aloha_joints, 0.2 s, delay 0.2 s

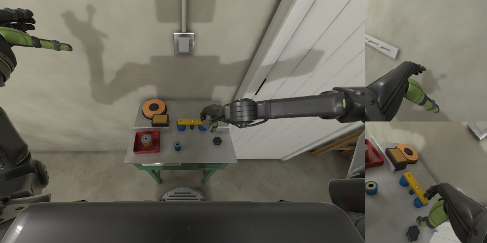R joints 97 49 -112 132 -135 59 -106, 408 -115 102, 0 -1 -100, 91 41 0, 58, tips 15 10 124, 23 83 126, 6 83 125, -10 40 65, -21 39 59. L joints 29 47 18 140 30 -81 85, 461 345 443, 88 -38 -30, -48 -77 -43, 96, tips 15 12 123, 21 -106 124, 4 -106 125, -13 -107 122, -28 -104 102. Torso joints 463. Base. Head 0 54. Camera 96 1 562, 58 0 -81, 0 -100 0
[0.508, 0.813, 0.321, 2.437, 0.520, -1.412, 1.483, 1.00, 0.015, 0.012, 0.123, 0.021, -0.106, 0.124, 0.004, -0.106, 0.125, -0.013, -0.107, 0.122, -0.028, -0.104, 0.102, 1.690, 0.854, -1.958, 2.295, -2.357, 1.038, -1.857, 0.60, 0.015, 0.010, 0.124, 0.023, 0.083, 0.126, 0.006, 0.083, 0.125, -0.010, 0.040, 0.065, -0.021, 0.039, 0.059, 0.463, 0.000, 0.000, 0.000, 0.000, 0.948]

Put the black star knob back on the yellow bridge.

[0.507, 0.812, 0.318, 2.432, 0.517, -1.409, 1.482, 1.00, 0.015, 0.012, 0.123, 0.021, -0.106, 0.124, 0.004, -0.106, 0.125, -0.013, -0.107, 0.122, -0.028, -0.104, 0.102, 1.744, 1.155, -2.117, 2.338, -2.186, 0.683, -2.496, 0.60, 0.015, 0.010, 0.124, 0.023, 0.083, 0.126, 0.006, 0.083, 0.125, -0.010, 0.040, 0.066, -0.021, 0.039, 0.059, 0.463, 0.000, 0.000, 0.000, 0.000, 0.948]
